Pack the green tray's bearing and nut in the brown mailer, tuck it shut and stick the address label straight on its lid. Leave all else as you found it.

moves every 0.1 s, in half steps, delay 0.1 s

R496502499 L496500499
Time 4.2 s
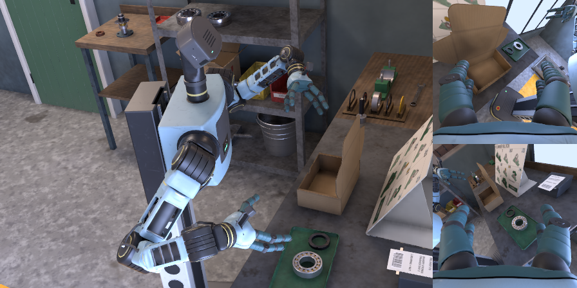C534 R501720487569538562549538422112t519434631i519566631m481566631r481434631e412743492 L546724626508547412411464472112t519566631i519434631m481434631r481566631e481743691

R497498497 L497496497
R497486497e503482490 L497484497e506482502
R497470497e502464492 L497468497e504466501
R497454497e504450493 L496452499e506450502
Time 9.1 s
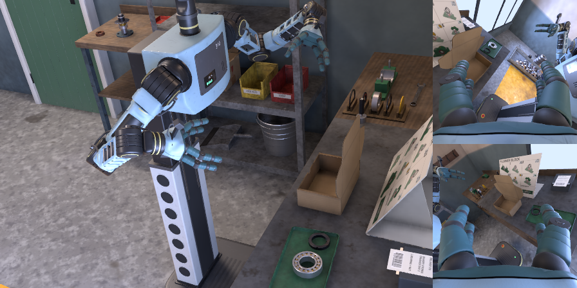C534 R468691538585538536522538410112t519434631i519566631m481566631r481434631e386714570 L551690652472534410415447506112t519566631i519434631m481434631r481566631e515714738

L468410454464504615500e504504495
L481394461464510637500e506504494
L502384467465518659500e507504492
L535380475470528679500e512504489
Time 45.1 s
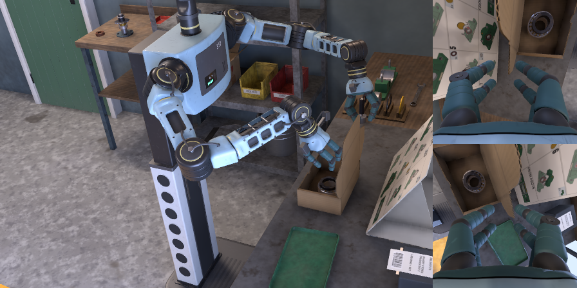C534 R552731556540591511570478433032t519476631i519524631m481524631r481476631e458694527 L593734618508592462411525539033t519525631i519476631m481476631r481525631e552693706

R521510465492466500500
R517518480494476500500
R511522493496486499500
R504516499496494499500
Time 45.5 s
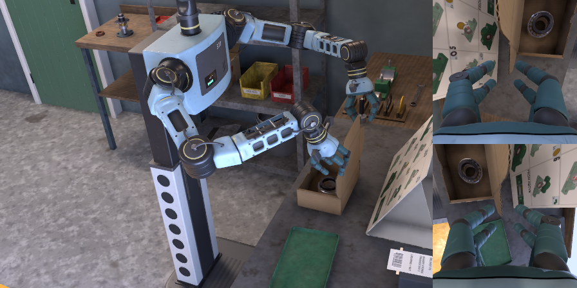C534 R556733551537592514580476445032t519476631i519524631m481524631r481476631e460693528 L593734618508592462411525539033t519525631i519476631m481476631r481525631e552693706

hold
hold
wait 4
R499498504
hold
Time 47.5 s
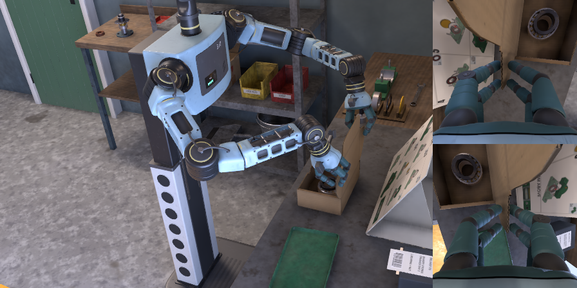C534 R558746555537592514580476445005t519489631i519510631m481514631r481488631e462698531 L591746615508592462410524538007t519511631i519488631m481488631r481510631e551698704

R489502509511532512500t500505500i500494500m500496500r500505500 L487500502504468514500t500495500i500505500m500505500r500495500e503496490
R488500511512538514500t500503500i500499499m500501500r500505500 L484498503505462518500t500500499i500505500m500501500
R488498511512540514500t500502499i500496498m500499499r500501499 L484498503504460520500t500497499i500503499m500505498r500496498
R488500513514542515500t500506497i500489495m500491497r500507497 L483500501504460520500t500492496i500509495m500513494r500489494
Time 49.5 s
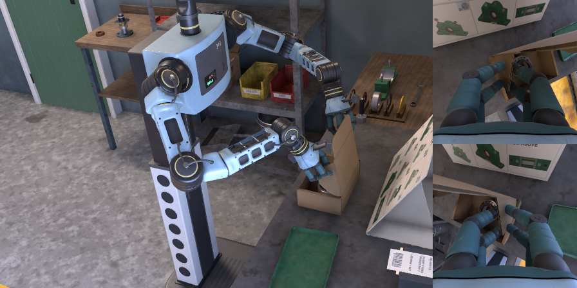C534 R549749568553584515484527405000t518492631i519506631m481509629r481495630e450708532 L575749614516584448428474436000t518508631i519494630m481492630r481505631e543706715

R486518525506528466500 L471518499468472488500
R482520524501522465500 L472522502468478482500
R479526521493514460500 L471526506470486474500i500515492m500517492r500480489
R477530520486506458500i500482490m500486494 L470530509473494466500
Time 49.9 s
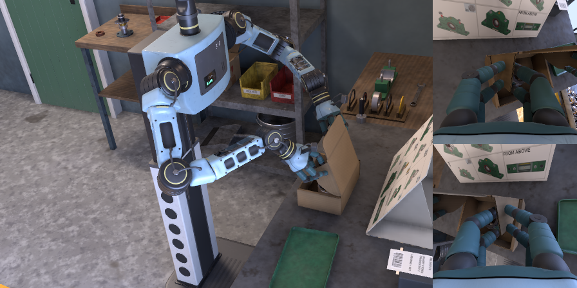C534 R547752571569572507474534409000t518492631i519506631m481509629r481495630e441713535 L571752615532571438437466430000t518508631i519494629m481492630r481506631e535710722

R477534520482500457500e426548550 L471534512475498461500
R478536518478498457500e420556569 L472536510475502459500
R478538516478498457500e418560590 L474538511476502457500e393556515
R479538514477500459500e422556603 L476538509477502459500e374564501
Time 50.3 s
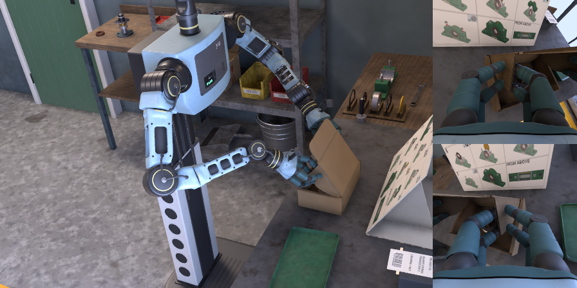C534 R544757574584554499480530407000t518492631i519506630m481509629r481494630e429721542 L567757616546553429432471433000t518508631i519494629m481492630r481506631e524716728

R481532513480500464500e435546601 L479534508482502465500e380558490
R484526510485498474500e452534588 L483528507487500473500e400544486
R489516507490498484500t500514493i500482492m500487495r500518490e471520558 L488518505493500483500e437526489
Le466512494
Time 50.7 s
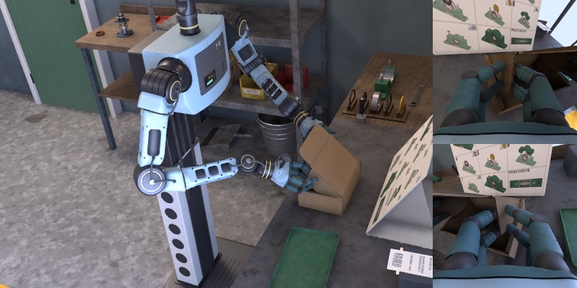C534 R541762575593537495485524404000t518492631i519506630m481509629r481494630e418729558 L565762617554537425427477436000t518508631i519494629m481492630r481506631e506725728

hold
L496500501t500487494i500515494r500479488
hold
hold
Lt500493497i500508497m500509497r500489495
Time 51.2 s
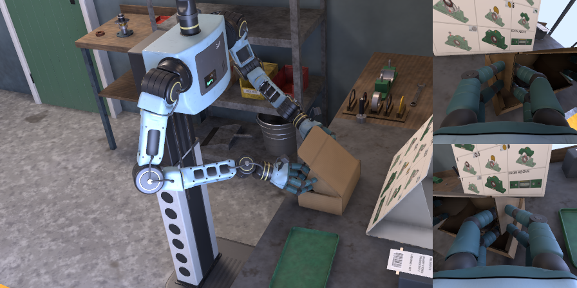C534 R541762575593535494485523404000t518492631i519506631m481509630r481495630e416730562 L565762618556535424427478436000t518508631i519494630m481492630r481506631e502727727

L495498503t500500499i500500499m500501500r500501500
L492496504502504501500t500502500i500498500m500498500r500502500
L487494507503506503500t500504500i500496500m500496500r500504500
L482492509509510511500t500510500i500489500m500489500r500512499
L475488513513514519500t500522500i500474500m500476499r500524499
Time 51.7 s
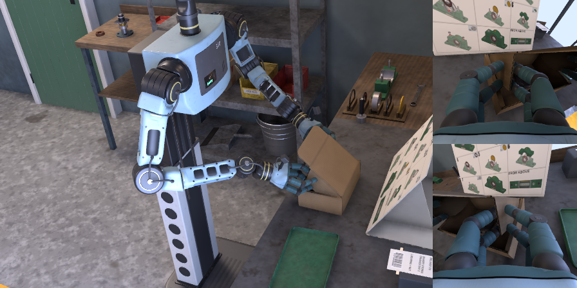C534 R541762575593535494485523404000t518492631i519506631m481509630r481495630e416730562 L563762618554536424426478437006t518511631i519489630m481487631r481510632e505725729

L472488516519518527500t500530500i500463499m500461497r500532499
L475486521522522530500t500535500i500461500m500459498r500537500
Rr500518489 L494486534526522531500t500528500i500472500m500473500r500530500
L518484550528522532500r500519499
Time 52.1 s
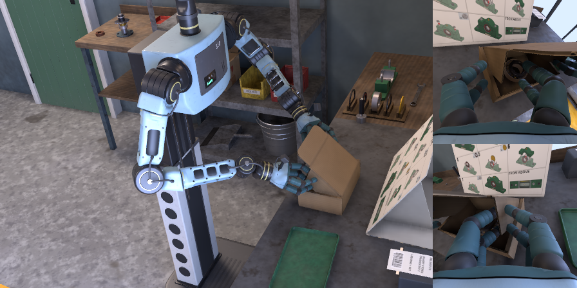C534 R541762575593535494485523404000t518492631i519506631m481509630r481495630e416730561 L559760621539551424423473442079t518547632i519452631m481449630r481545632e521712735

L551482570532520531500t500507499
L579478581533518529500
L597476566529518528500
L599476533521520527500m500501500
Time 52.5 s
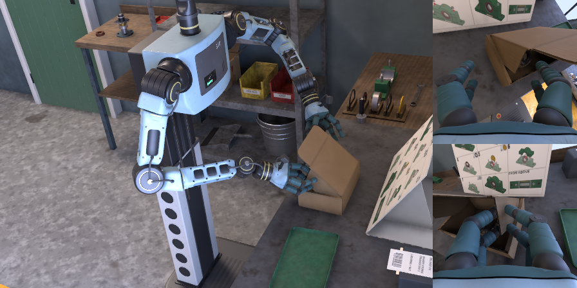C534 R541762575593535494485523404000t518492631i519506631m481509630r481495630e416730561 L568758632521570432422470445100t518558631i519442631m481441631r481558631e534693738

L594478481508524530500
L587482435497528530500
L577488407491528531500
L563492398487526527500
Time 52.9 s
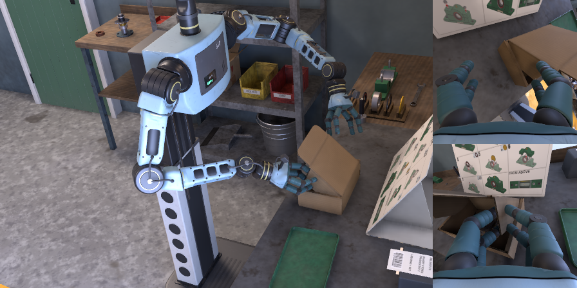C534 R541762575593535494485523404000t518492631i519506631m481509630r481495630e416730561 L582756631502576435421461453100t518558631i519442631m481442631r481558631e541696729

L533504406486520525500
L508516414483516520500
Ri499483492m499488495r500519488 L486528424483510516500
L473534431481508513500
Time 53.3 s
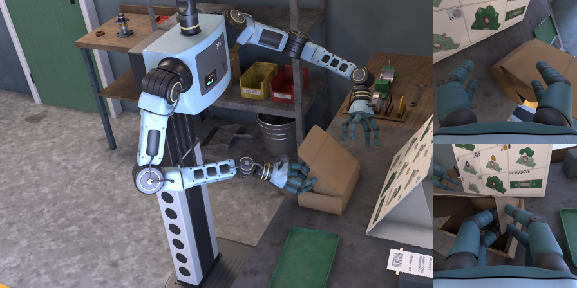C534 R541762575593535494485523404000t518492631i519506631m481509630r481495630e416730562 L590756614480569430423445468100t518558631i519442631m481442631r481558631e547703707

L468536436481506513500
L468536440481506513500
L474528450484504510500
L480522462489502509500
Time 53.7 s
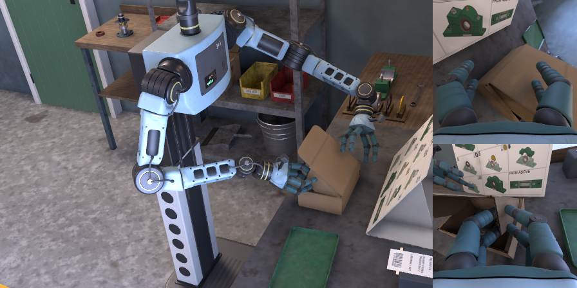C534 R541762575593535494485522404000t518492631i519506631m481509630r481495630e416730562 L585762601470557423427434479100t518558631i519442631m481442631r481558631e545709691

L488512479492502504500
hold
hold
hold
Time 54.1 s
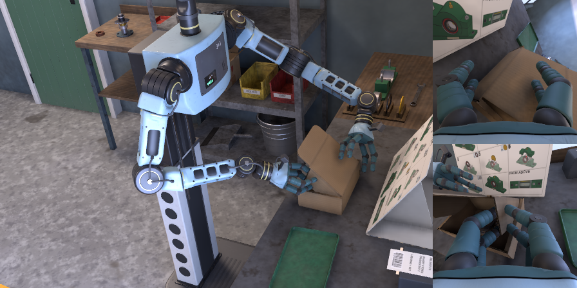C534 R541762575593535494486522404000t518492631i519506631m481509630r481495630e416730562 L583764597468553421429432483100t518558631i519442631m481442631r481558631e544710687

hold
R497498501t500508497i500492497m500494498r500510495
R495498503t499500500i500501500m500501500r500501500e495502509 L497498503502498501500
R490496505496498499500t500498500i500502500m500502500r500498500e490502514
R482496509494498500500t500496500i500504500m500504500r500496500e485502516 L496498505501498503500
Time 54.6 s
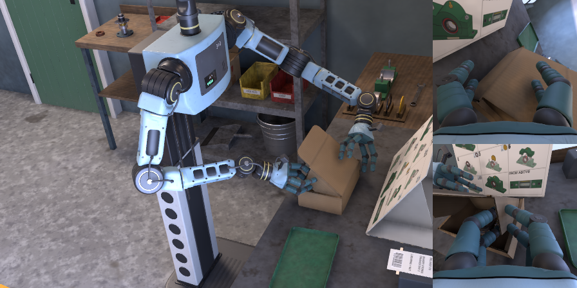C534 R540762575593535494486522404001t518491632i519508631m481511630r481494630e415730562 L583764597468553422429432483100t518558631i519442631m481442631r481558631e544710687

R470496516484496503500t501489499i500512499m500510500r500488500 L496498507501498503500
R457496522477496506500t500486499i500517499m500516500r500485500 L496498507501496503500
R453494529470494508500t500490500i500513500m500509501r500487501
R454490532465494510500i500506500m500503501
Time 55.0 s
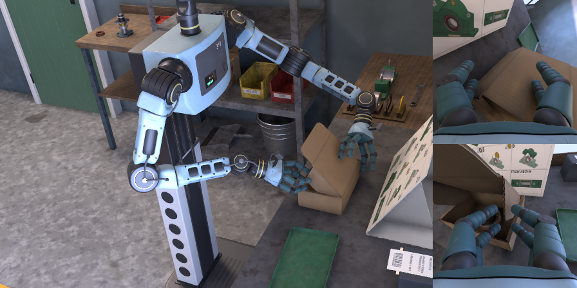C534 R534761579593537493488510401029t518478631i519522631m481524630r481481631e410729565 L583764598469553421431431480100t518558631i519442631m481442631r481558631e544711689

R467484534461492511500
R477478535457492512500
R487474536457490512500e516502490
R491470535456492514500e521506492
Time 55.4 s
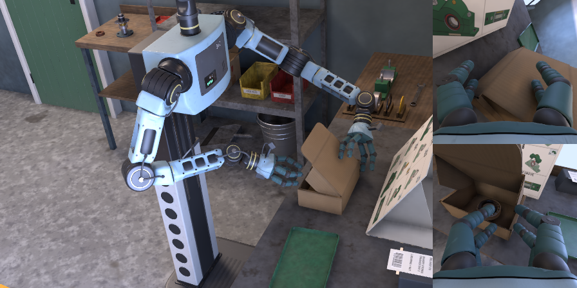C534 R530758584590541487493485401031t518476631i519524631m481523631r481477631e409728565 L582764598469553421431431480100t518558631i519442631m481442631r481558631e544711689

R492470533456492514500e525508495
R492470533456492514500 Lr500501500
R491470535456490514500
R493470536456490514500
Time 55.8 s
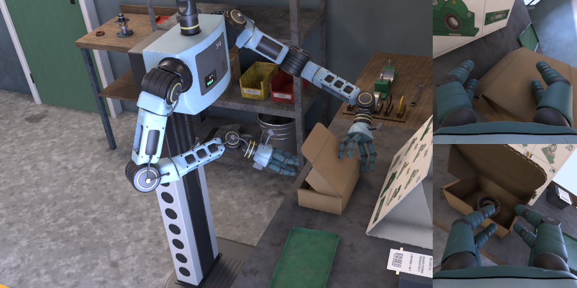C534 R529754589588544481499463407031t518476631i519524631m481523631r481477631e411729564 L583764598469553421431431480100t518558631i519442631m481442631r481558631e544710689

R493470536457490512500
R494470534457492512500
R498468535456492514500
R501466536456492514500e542520526
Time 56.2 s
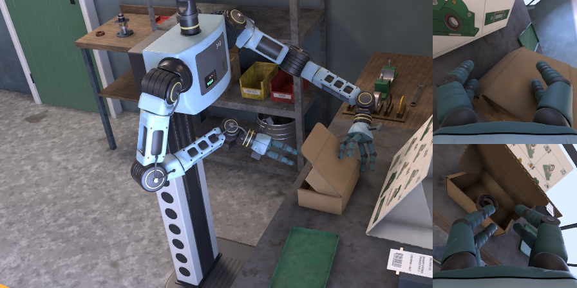C534 R528749595586545475507441420031t518476631i519524631m481523631r481477631e415732568 L583764598469553421431431480100t518558631i519442631m481442631r481558631e544710689

R509464538456490514500
R515464538457490512500
R521462540456492514500
R524462539456492514500
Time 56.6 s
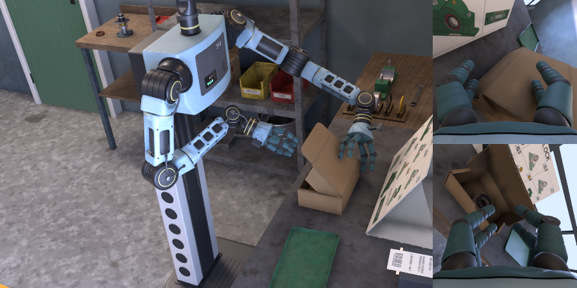C534 R530743601584544467517423439031t518476631i519524631m481523631r481477631e423735573 L583764598469553421431431480100t518558631i519442631m481442631r481558631e544711689

R532464539456492514500
R543468538457490512500
R551468537457490512500 L496498501
R554470536459492512500
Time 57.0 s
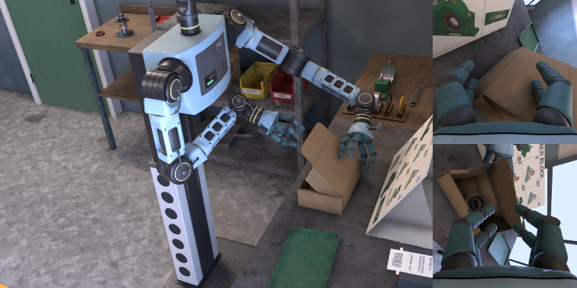C534 R536737607582541460526411462031t518476631i519524631m481523631r481477631e434737580 L583764598469553421431431480100t518558631i519442631m481442631r481558631e544711689

R546476529467492511500
R533482521477494507500
R517490512486496504500 L496498501500500500500
hold
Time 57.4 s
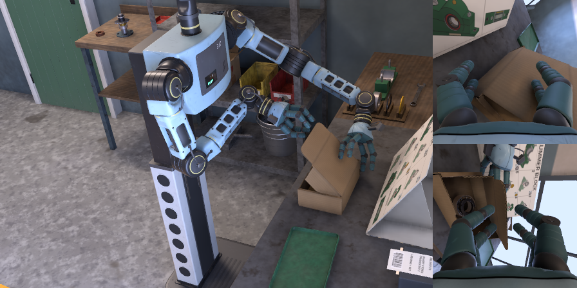C534 R544734612581537456532407481031t518476631i519524631m481523631r481477631e445737587 L583764598469553421431431480100t518558631i519442631m481442631r481558631e544711689

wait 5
R496500499
hold
hold
hold
R499500497t500506500i500495500m500495500r500505500e507498492
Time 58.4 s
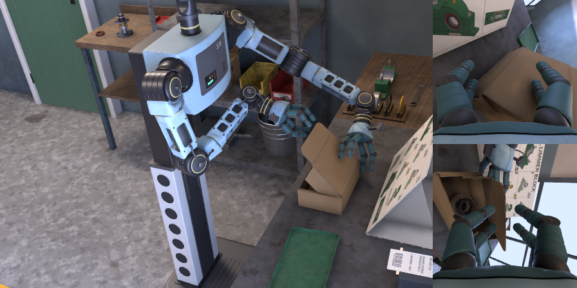C534 R545733612582537456533407482031t518476631i519524631m481523631r481477631e446737587 L582764598469553421431430480100t518558631i519442631m481442631r481558631e544711689

R501502496 Lr500502499
R509506492t500506500i500495500m500495500r500505500
R513508492t500506500i500495500m500495500r500505500
R516510490t500506500i500495500m500495500r500505500
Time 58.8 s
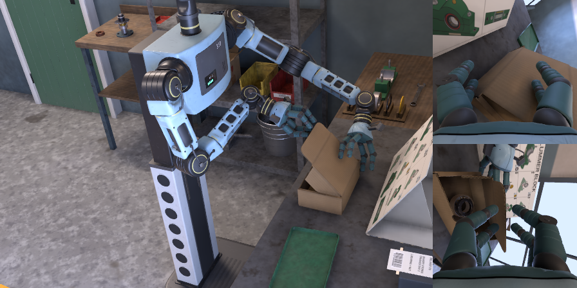C534 R546734611581537455533407482018t518484632i519518631m481517631r481483631e448737586 L582764598469553421431430480100t518558631i519442631m481442631r481558631e544711689

R514510490t500506500i500495500m500495500r500505500 Lr500501500
R511508491t500506500i500495500m500495500r500505500
R508506494t500506500i500495500m500495500r500505500
R503504497t500506499i500495500m500495500r500505500
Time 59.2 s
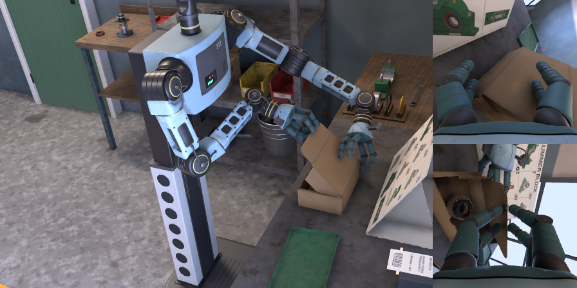C534 R549736610581537455533407482007t518490632i519513631m481512631r481488631e448736585 L582764598469553421431430480100t518558631i519442631m481442631r481558631e544711689

R503504499t500501499i500495500m500495500r500505500
R501504498i500499500m500499500r500505500
R501504496t500504498i500495498m500494497r500505498
R501506498499500497500t500512495i500483492m500482491r500515492 L497498501500500500500r500501500
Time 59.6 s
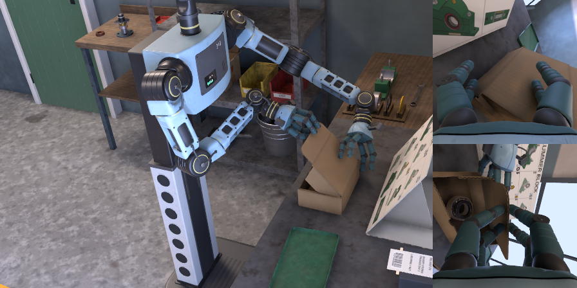C534 R549737609582537456533407482002t518492631i519511632m481511632r481493631e449736585 L582764598469553421431430480100t518558631i519442631m481442631r481558631e544711689

R501506498496500492500t500519491i500473484m500471483r500524485 L498498499501500503500
R498510499491500482500t500519489i500470480m500468479r500526482 L498498499503498505500
R496512499486500472500m500469480r500525484 L498498499502496507500
R494514500482500465500i500470481 L500498500502494507500
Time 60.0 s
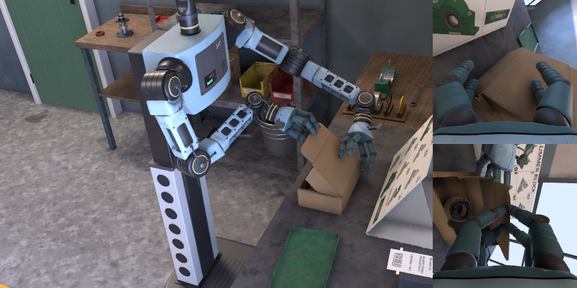C534 R549738610584531455527405485000t518496629i519509631m481509631r481496629e448736584 L582764598468553422433429479100t518558631i519442631m481442631r481558631e544710689

R493516502480500462500t500517491 L500498500502494507500
R493520502480500462500 L498498499503496505500r500499500
R491524503482500465500
R491530503484500470500 L496498501501498503500
